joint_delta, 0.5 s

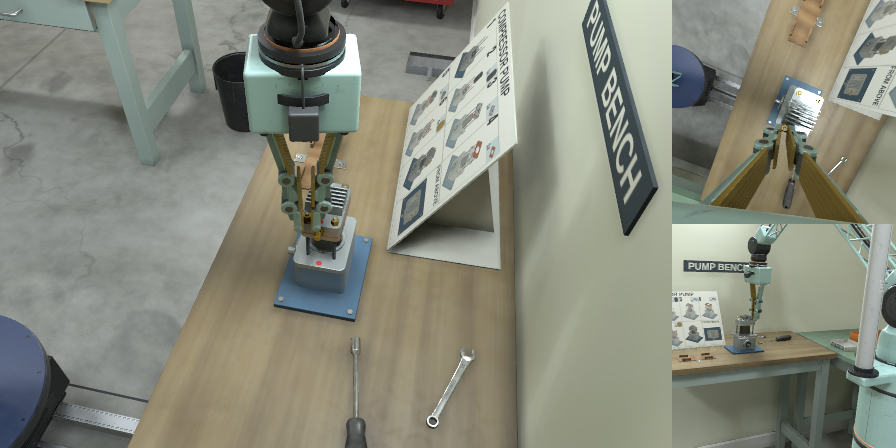R joints -8 46 87 0 47 84, 894 125 187, 0 0 -100, 97 25 0, 10. Torso joints 164. Base. Camera 1027 -374 725, -12 67 -74, 98 20 2

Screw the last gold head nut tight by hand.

R498494514497492958497
